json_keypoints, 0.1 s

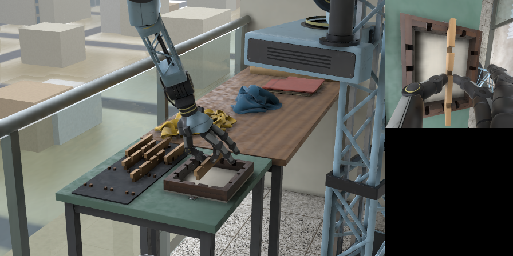R 522 -81 82, -23 -26 -94, -92 -26 30, 5, tips 0 -13 173, 30 95 176, 0 15 178, -30 95 176. Camera -656 1460 856, 59 -74 -32, -78 -63 0
{"arm": {"points": [549.6, -49.6, 195.0, 533.2, -77.6, 78.8, 510.7, -84.0, 86.1], "thumb": [0.0, -12.9, 173.1], "index": [30.3, 95.2, 175.9], "middle": [0.0, 14.9, 177.8], "ring": [-30.3, 95.2, 175.9]}}

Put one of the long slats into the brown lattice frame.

{"arm": {"points": [550.0, -50.1, 196.9, 531.5, -78.7, 81.4, 513.2, -84.0, 87.4], "thumb": [0.0, 9.9, 161.2], "index": [30.3, 94.9, 176.0], "middle": [0.0, -25.8, 154.4], "ring": [-30.3, 94.9, 176.0]}}
